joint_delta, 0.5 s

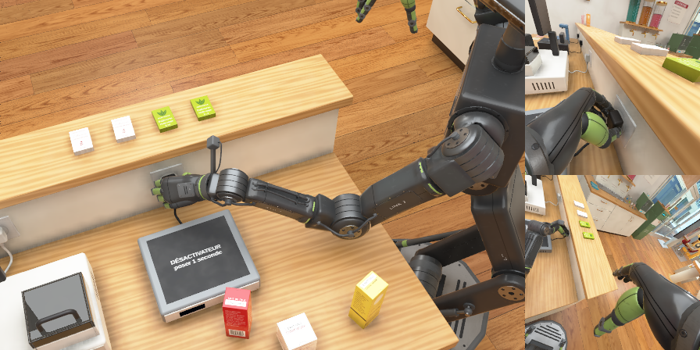R joints 151 10 -83 94 -65 99 -93, 292 50 1378, 0 0 -100, 100 0 0, 96, tips 15 -12 123, 21 106 124, 4 106 125, -13 107 122, -28 104 102. L joints 40 15 15 73 22 -58 35, 699 373 1009, 55 -49 -68, -73 -68 -10, 29, tips 13 -27 124, 16 -72 125, 3 -71 126, -13 -62 122, -28 -64 109. Torso joints 476. Camera 145 1087 2080, 25 -59 -77, -92 -39 -1

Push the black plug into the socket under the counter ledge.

R498503499501499500500500 L506495496492492502504507t500505500i500495500m500495500r500495500l500495500
